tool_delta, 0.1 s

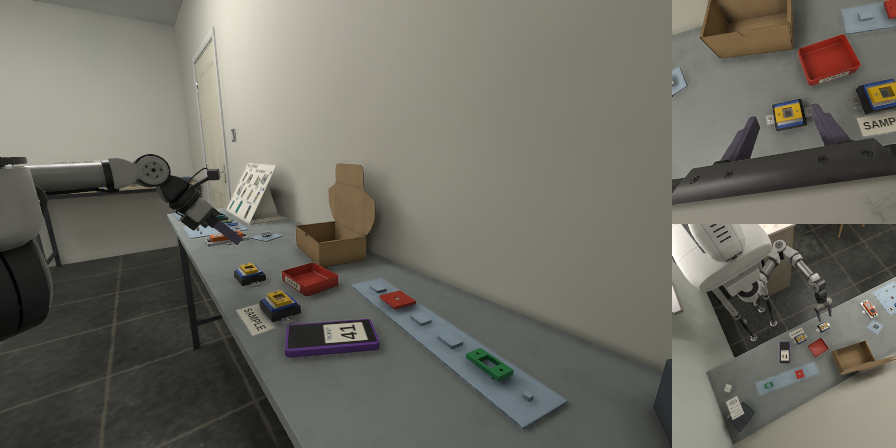R -264 200 722, 56 74 37, 55 0 -83, 72. Camera 328, 0 24 97, 100 2 0

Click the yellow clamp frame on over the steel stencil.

done
